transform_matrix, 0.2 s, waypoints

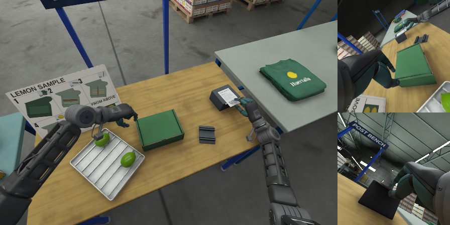R 548 -544 82, 91 7 -41, 41 4 91, 8, tips 15 30 124, 15 63 126, 6 44 74, -10 40 66. L 599 8 144, 6 -17 -98, -30 94 -18, 14, tips 15 -26 125, 15 -67 125, 6 -44 74, -10 -40 66. Camera 225 -26 728, 51 -20 -83, -37 -93 0
right matrix: -0.077 0.409 0.909 0.548 0.997 0.040 0.067 -0.544 -0.009 0.912 -0.411 0.082; gripper: 0.008; thumb: 0.015 0.030 0.124; index: 0.015 0.063 0.126; middle: 0.006 0.044 0.074; ring: -0.010 0.040 0.066
left matrix: -0.952 -0.300 0.059 0.599 -0.306 0.937 -0.167 0.008 -0.005 -0.177 -0.984 0.144; gripper: 0.014; thumb: 0.015 -0.026 0.125; index: 0.015 -0.067 0.125; middle: 0.006 -0.044 0.074; ring: -0.010 -0.040 0.066

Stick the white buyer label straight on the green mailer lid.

right matrix: -0.077 0.409 0.909 0.548 0.997 0.040 0.066 -0.544 -0.009 0.912 -0.411 0.082; gripper: 0.003; thumb: 0.015 0.035 0.124; index: 0.016 0.057 0.126; middle: 0.006 0.043 0.074
left thumb: 0.016 -0.026 0.125; index: 0.015 -0.068 0.126; middle: 0.006 -0.043 0.074; ring: -0.010 -0.040 0.067
